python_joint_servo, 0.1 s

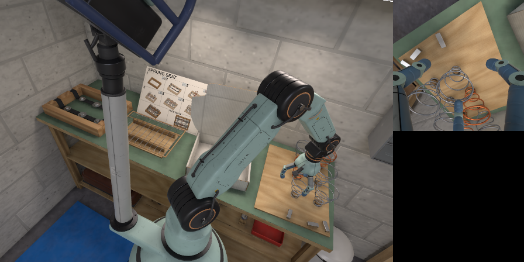R joints 39 28 102 7 44 -76, 373 -311 936, 0 0 -100, 84 54 0, 104, tips 0 -60 147, 52 30 147, -52 30 146. Torso joints 277. Base. Camera -359 -118 1715, 69 27 -67, 42 -90 7
arm.servo_j([0.679, 0.489, 1.787, 0.123, 0.769, -1.329])
arm.gripper.move(0.104)
arm.move_thumb(0.000, -0.060, 0.147)
arm.move_index(0.052, 0.030, 0.147)
arm.move_middle(-0.052, 0.030, 0.146)
torso.move(0.277)
base.move(0.000, 0.000, 0.000)

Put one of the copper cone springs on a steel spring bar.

arm.servo_j([0.651, 0.545, 1.675, 0.113, 0.822, -1.289])
arm.gripper.move(0.105)
arm.move_thumb(0.000, -0.061, 0.146)
